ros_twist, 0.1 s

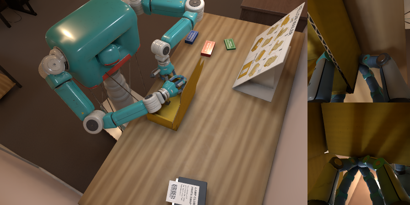R 483 120 95, 7 99 -15, -71 15 68, 4, tips 0 -8 123, 6 0 122, 0 10 123, -9 0 123. L 393 111 32, 15 -1 -99, -76 -64 -11, 7, tips 0 9 121, 20 0 123, 0 -12 121, -6 0 119. Base. Camera 890 -416 939, -43 34 -83, 75 66 -12

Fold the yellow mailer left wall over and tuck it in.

right_twist: {linear: {x: -0.005, y: 0.000, z: 0.000}, angular: {x: 0.00, y: 0.00, z: 0.00}}
right_gripper: {position: 0.011}
right_thumb: {thumb_x: 0.000, thumb_y: 0.000, thumb_z: 0.000}
right_index: {index_x: 0.000, index_y: 0.000, index_z: 0.000}
right_middle: {middle_x: 0.000, middle_y: 0.000, middle_z: 0.000}
right_ring: {ring_x: 0.000, ring_y: 0.000, ring_z: 0.000}
left_twist: {linear: {x: 0.000, y: 0.000, z: 0.000}, angular: {x: 0.00, y: 0.00, z: 0.00}}
left_gripper: {position: 0.011}
left_thumb: {thumb_x: 0.000, thumb_y: 0.022, thumb_z: 0.002}
left_index: {index_x: 0.015, index_y: 0.000, index_z: 0.002}
left_middle: {middle_x: 0.000, middle_y: -0.013, middle_z: 0.004}
left_ring: {ring_x: -0.021, ring_y: 0.000, ring_z: 0.001}
cmd_vel: {linear: {x: 0.000, y: 0.000}, angular: {z: 0.00}}
